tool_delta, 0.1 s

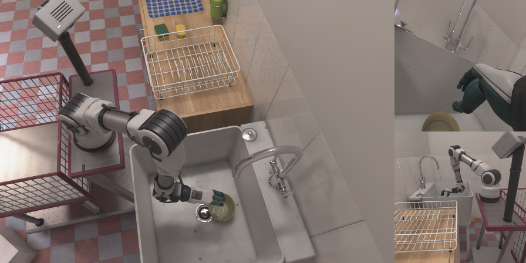R 94 1116 289, 58 81 8, 79 -55 -26, 34, tips 15 22 124, 21 71 126, 4 72 125, -13 72 122. Camera 1327, 1 88 47, 100 -1 0

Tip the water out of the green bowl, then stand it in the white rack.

R504453524500484499500t500501500i500499500m500500500r500500500
